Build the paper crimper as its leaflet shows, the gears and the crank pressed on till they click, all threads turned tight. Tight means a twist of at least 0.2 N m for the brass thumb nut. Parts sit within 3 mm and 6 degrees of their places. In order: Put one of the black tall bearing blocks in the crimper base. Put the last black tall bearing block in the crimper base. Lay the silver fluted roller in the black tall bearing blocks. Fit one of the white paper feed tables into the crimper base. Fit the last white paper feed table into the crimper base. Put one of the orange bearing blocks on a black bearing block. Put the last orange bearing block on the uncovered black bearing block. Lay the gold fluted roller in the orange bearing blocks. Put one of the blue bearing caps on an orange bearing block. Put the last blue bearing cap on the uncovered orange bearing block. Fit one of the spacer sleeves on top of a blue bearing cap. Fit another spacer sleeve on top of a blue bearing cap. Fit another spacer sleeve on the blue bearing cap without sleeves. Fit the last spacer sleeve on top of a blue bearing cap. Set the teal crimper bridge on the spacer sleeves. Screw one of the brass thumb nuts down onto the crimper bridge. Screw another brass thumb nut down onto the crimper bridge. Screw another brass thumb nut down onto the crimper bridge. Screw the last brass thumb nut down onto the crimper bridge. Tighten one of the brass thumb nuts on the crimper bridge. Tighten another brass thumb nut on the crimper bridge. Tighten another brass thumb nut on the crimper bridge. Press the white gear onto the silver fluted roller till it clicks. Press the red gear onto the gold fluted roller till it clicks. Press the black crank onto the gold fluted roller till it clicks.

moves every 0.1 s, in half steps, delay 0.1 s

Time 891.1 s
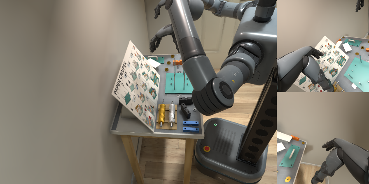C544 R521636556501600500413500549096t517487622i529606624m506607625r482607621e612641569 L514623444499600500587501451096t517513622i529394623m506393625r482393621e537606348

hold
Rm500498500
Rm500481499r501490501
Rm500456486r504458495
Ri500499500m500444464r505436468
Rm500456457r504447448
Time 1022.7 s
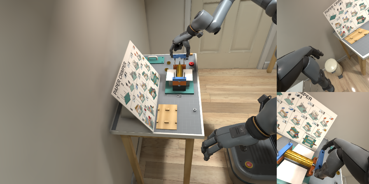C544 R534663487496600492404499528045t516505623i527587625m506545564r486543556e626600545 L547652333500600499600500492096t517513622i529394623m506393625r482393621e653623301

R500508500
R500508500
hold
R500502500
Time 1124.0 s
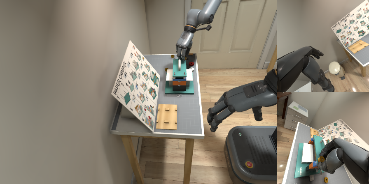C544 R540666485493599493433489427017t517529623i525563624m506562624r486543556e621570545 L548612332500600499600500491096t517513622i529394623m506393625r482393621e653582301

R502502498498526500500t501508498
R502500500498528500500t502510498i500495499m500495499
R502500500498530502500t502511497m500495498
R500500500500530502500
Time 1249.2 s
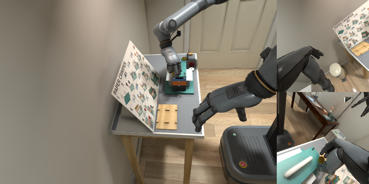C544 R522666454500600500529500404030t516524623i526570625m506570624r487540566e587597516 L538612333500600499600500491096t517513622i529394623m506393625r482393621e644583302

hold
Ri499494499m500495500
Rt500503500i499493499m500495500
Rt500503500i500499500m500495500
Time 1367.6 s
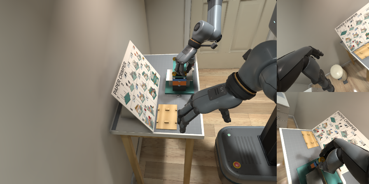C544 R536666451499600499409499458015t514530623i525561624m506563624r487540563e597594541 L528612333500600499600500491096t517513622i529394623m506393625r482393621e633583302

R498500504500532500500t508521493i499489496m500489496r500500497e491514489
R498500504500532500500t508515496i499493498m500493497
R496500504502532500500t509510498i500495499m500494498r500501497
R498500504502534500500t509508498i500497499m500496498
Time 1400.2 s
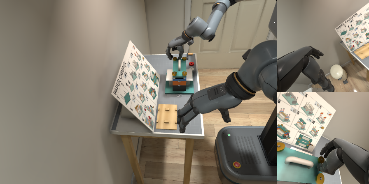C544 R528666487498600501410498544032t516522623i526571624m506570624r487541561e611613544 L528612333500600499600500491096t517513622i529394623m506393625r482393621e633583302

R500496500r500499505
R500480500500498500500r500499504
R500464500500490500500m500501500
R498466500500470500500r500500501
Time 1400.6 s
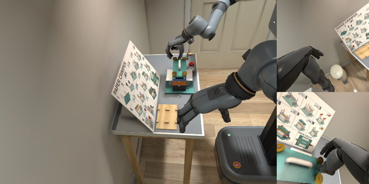C544 R527663487498600501409498542033t517522623i526571624m506571624r487540566e611612545 L528612333500600499600500491096t517513622i529394623m506393625r482393621e633583302

R498476502500454500500r500500501
R498482502500444500500e525452529
R498482502500442500500e525446529
R500482500500442500500
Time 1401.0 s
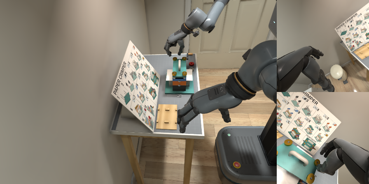C544 R527659487499600501400499509033t517522623i526571624m506572624r487540567e615605549 L528612333500600499600500491096t517513622i529394623m506393625r482393621e633583302

R502480500500442500500
R504482500498442500500
R506484499498442500500
R510486501500444500500
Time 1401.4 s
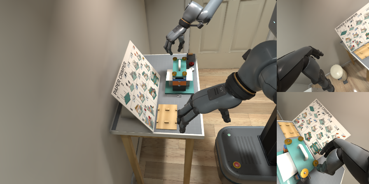C544 R527655487498600499406498466033t517522623i526571624m506572624r487540567e619595553 L528612333500600499600500491096t517513622i529394623m506393625r482393621e633583302

R512486501500444500500
R514488500500442500500
R514492498500442500500
R516496498500442500500
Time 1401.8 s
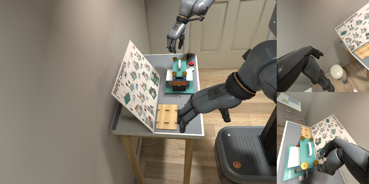C544 R530652487498600499432498427033t517522623i526571624m506572624r487540567e619585554 L528612333500600499600500491096t517513622i529394623m506393625r482393621e633583302

R518498498500442498500
R518500498500440498500
R518504496500440500500
R516506498500442500500
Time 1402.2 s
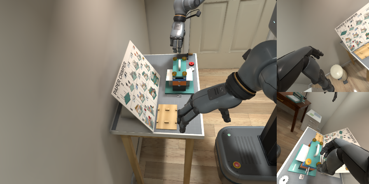C544 R534652486499600498469498405033t517522623i526571624m506572624r487540567e615587553 L528612333500600499600500491096t517513622i529394623m506393625r482393621e633583302

R516508498500442498500
R514508498502442500500
R514510498502442500500
R512512499500442500500e459514476
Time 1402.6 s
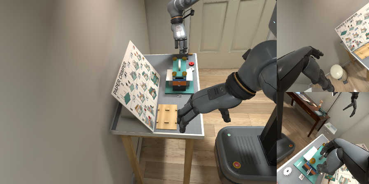C544 R537653486500600499507499400033t517522623i526571624m506572624r487540567e610591550 L528612333500600499600500491096t517513622i529394623m506393625r482393621e633583302

R510514499500442500500
R508514499502442500500
R508516499502442500500
R506516499500442500500
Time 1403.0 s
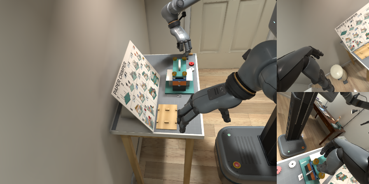C544 R539656486501600499549499413033t517522623i526571624m506572624r487540567e602594545 L528612333500600499600500491096t517513622i529394623m506393625r482393621e633583302

R506516499500442498500
R506516497502444500500
R504518498502446500500e468506469
R502518500502458500500e477504476
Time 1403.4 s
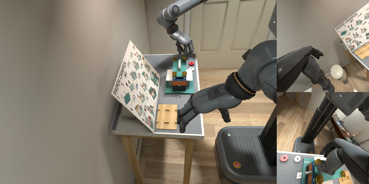C544 R541660485501600499581498441033t517522623i526571624m506572624r487540567e594598538 L528612333500600499600500491096t517513622i529394623m506393625r482393621e633583302

R500520500500474500500e486506483
R502524500500488500500
R500526500
R500518500
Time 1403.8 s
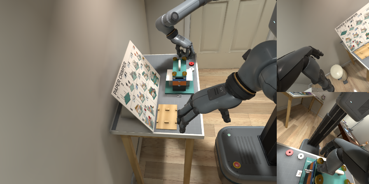C544 R541665485502600499590498456033t517522623i526571624m506572624r487540567e591599534 L528612333500600499600500491096t517513622i529394623m506393625r482393621e633583302

hold
hold
hold
Rt500505500i500496500m500496500
hold
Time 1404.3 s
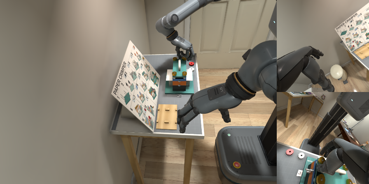C544 R541666485502600500590498455032t517522623i526571624m506571624r487540567e591600534 L528612333500600499600500491096t517513622i529394623m506393625r482393621e633583302

Ri500496500m500496500
Rt500504500i500496500m500496500
Rt500504500i500496500m500496500
R500500500500502500500i500496500m500496500
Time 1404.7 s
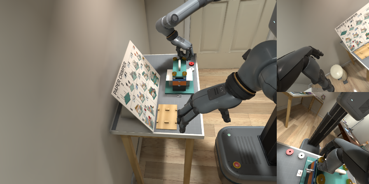C544 R541666485502600499589498455023t517527624i525566624m506566624r487540567e591600534 L528612333500600499600500491096t517513622i529394623m506393625r482393621e633583302

R500500500500512500500t500499500i500496500m500496500
R502500498500520500500t500498500i500496500m500501500
R502500498500524500500t500501500i500501500m500499500
R500500500500526500500t502517496i500495499m500494498r500500499
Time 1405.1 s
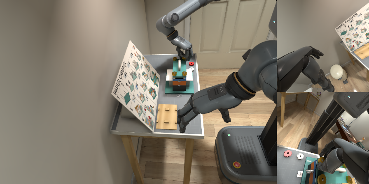C544 R541666485502600500585498447021t517526624i525562625m506564624r487540567e592600535 L528612333500600499600500491096t517513622i529394623m506393625r482393621e633583302

R498500500500526500500t503529490i499490496m500488495r500500497
R500500498500524500500t502519494i499491497m500492497
R502500498498524500500t502520493i499490496m500491496r500500497
R500500496498526500500t504523492i499489496m500489495r500500497
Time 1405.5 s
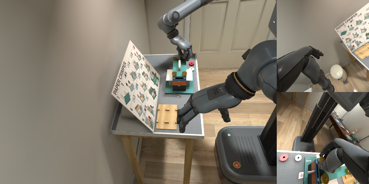C544 R541667485502600499571498430016t515530623i525562624m506563624r487540564e596600538 L528612334500600499600500491096t517513622i529394623m506393625r482393621e633583302

R500498496500526500500t505527489i499487495m500487494r500500497
R500498496500526500500t507531488i499486495m500486494r500500497
R498500496500526500500t508534485i499485494m500484492r500500497e514490515
R498498496500526502500t508535484i499484494m500483492
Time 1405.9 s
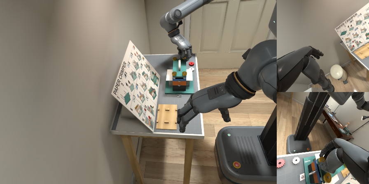C544 R541667485502600499557498418015t514530623i525561624m506563624r487540560e599600541 L528612334500600499600500491096t517513622i529394623m506393625r482393621e633583302

R498498496500526502500r500501497
R496498496498526500500t509535484
R495498494498526500500
R495498494500526502500t510535484r500501499
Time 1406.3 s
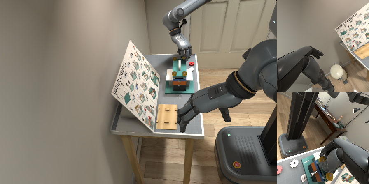C544 R541667485501600499542498409015t513531623i525561624m506563624r487541557e602599544 L528611334500600499600500491096t517513622i529394623m506393625r482393621e633583302

R494498497500526502500
R494498497500526500500
R494498497500528500500 L498502498
R494498497498528502500t511535484r500501500
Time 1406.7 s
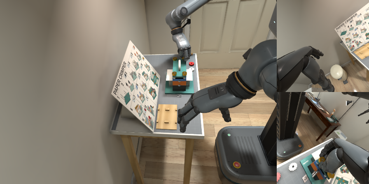C544 R541667485501600499523499403015t513531623i525561624m506563624r487542557e607598547 L528611334500600499600500491096t517513622i529394623m506393625r482393621e633583302

R494498497498528502500
R494498497500526502500
R492498497500516502500
hold
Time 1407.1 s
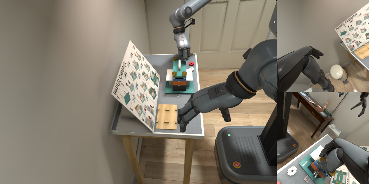C544 R541667485501600499508499400014t517531623i525559624m506563624r486543557e610597549 L528611334500600499600500491096t517513622i529394623m506393625r482393621e633583302

hold
Rt506527489i499490496m500486494
R490498499t502510498i500496499m500495499
Rt500499500i500501500m500501500
Ri500501500m500501500
Rt500499500i500502500m500502500
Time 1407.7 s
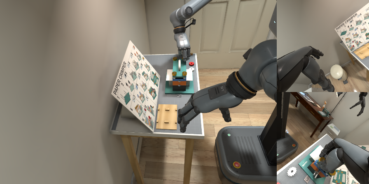C544 R541666485500600498507498400017t517528624i525561624m506565625r486543557e610597549 L528611333500600499600500491096t517513622i529394623m506393625r482393621e633583302

Rt500499500i500501500m500502500
Rt499495500i500504500m500506500r500499501
Rt499493499i501508500m500506500r500499505
R500500502500500500500i501510500r500497507 L500500502
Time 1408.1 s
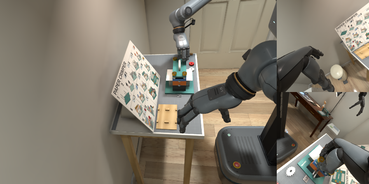C544 R540666485500600498506498400023t518526624i525564624m506567624r486543557e610597549 L528612333500600499600500491096t517513622i529394623m506393625r482393621e633583302

Rt500498500i501506500r500498507
Ri500502500r500499505
R500500500i500499500r500500503
Rr500500502
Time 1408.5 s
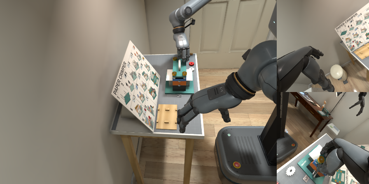C544 R540666485500600498506498400034t517521623i526573624m506572625r487540565e610597549 L528612334500600499600500491096t517513622i529394623m506393625r482393621e633583302

hold
hold
R504498500500462500500 L500500498
R506496501500422500500e448512468
R502496500500408500500
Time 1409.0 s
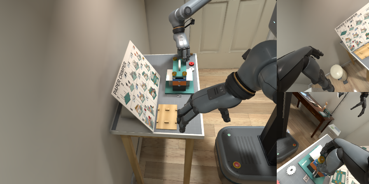C544 R540666485500600498516498401033t517521624i526572624m506572625r487540566e609597548 L528612334500600499600500491096t517513622i529394623m506393625r482393621e633583302

R500500500502406500500
R500502500502404500500
R500502500502412500500e442502448
R500502500502444498500
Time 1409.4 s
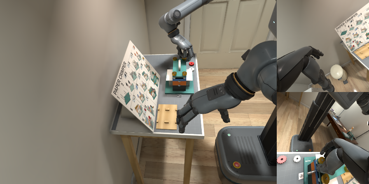C544 R541666485501600499576499435033t517522624i526572624m506572625r487540566e595600538 L528612333500600499600500491096t517513622i529394623m506393625r482393621e633583302

hold
hold
L502498502
Rt500503500i500498500m500497500
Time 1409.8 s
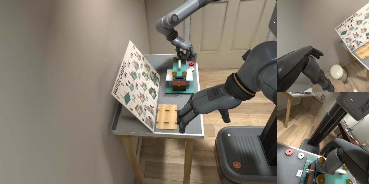C544 R541667485502600500589498455033t517522624i526572624m506572625r487540566e590600534 L528612333500600499600500491096t517513622i529394623m506393625r482393621e633583302

R500498500t500505500i499493500m500495500
R498498500i500496500m500495500
Rt500504500i500496500m500495500
Rt500504500i500496500m500495500
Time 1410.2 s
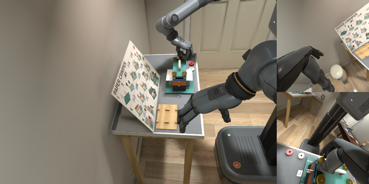C544 R541666485502600500589498455025t517525624i525567624m506568625r487540566e590600534 L528612333500600499600500491096t517513622i529394623m506393625r482393621e633583302

Rt500504500
Rt500499500i500501500m500499500
R500500500500512500500t501513496i500496498m500493497r500500499
R500500500500526500500t503526490i499489496m500487494r500500497
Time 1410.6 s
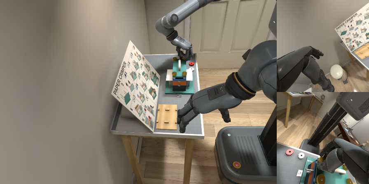C544 R540666485502600500589498454020t517527624i525565624m506564625r487540566e591600534 L528612333500600499600500491096t517513622i529394623m506393625r482393621e633583302

R502500500500532500500t504533486i499485495m500484492
R502500500500532500500t504530488r500500497
R502498498498532500500t504529488i499488496m500485493r500500497
R502498498498532502500t506531487i499487496m500484493r500500497
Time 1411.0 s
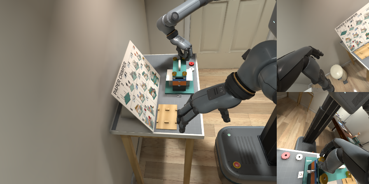C544 R540667485502600500578498437015t515531623i525562623m506563624r487540563e594600537 L528612334500600499600500491096t517513622i529394623m506393625r482393621e633583302

R500500498500532502500r500500497
R500500496500532500500t509529488i499490496m500485493r500500497
R500500496500532500500t509524491i499493497m500488494
R498500496500532500500t510519494i500496499m500490496r500501498e520490518
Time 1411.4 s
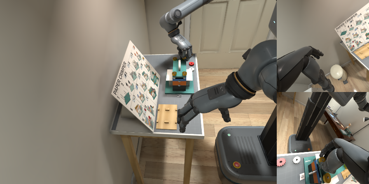C544 R541666485501600499561499421015t512530623i525560623m506564624r487540560e598600541 L528612334500600499600500491096t517513622i529394623m506393625r482393621e633583302

R496498496498532500500t508516495i500498500m500491497r500501498
R496498496498532500500t505515495m500489496
R496498496500534502500t504516495i500498499r500501499
R493500495500534502500t502515495r500502499
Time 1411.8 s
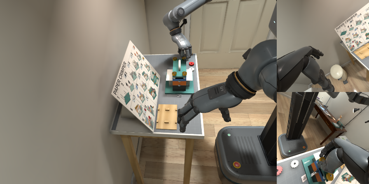C544 R541666485502600499541498409015t518531623i525560624m506565625r487541557e603599545 L528612334500600499600500491096t517513622i529394623m506393625r482393621e633583302

R492498497500532502500t501518493i500496498m500486494
R494498497500532502500t501522492i499493498m500485493
R494500497500534502500t501526490i499491497m500483492
R494498497498534500500t502527489
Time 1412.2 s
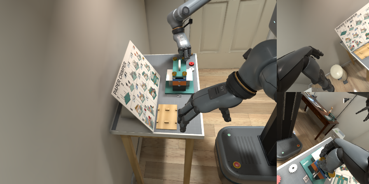C544 R541667485501600499515499401013t519532623i525559623m506564624r486543556e610597549 L528611334500600499600500491096t517513622i529394623m506393625r482393621e633583302

R492498497498532502500t503528488i499491497m500481492
R490500497500530502500t504526490i499493498m500483493
R490498499500520502500t504523492i500496499m500485494
Rt504520494i500499500m500487495
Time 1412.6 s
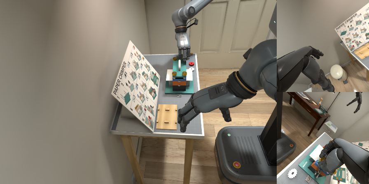C544 R542667485501600498496498400013t517532623i524557623m506565625r486543556e613596551 L529611334500600499600500491096t517513622i529394623m506393625r482393621e633583302

Rt500514496i500501501m500488496
Rt499510497i500503501m500490497
Rt499506498m500493497
Rt500503499i500500499m500497499
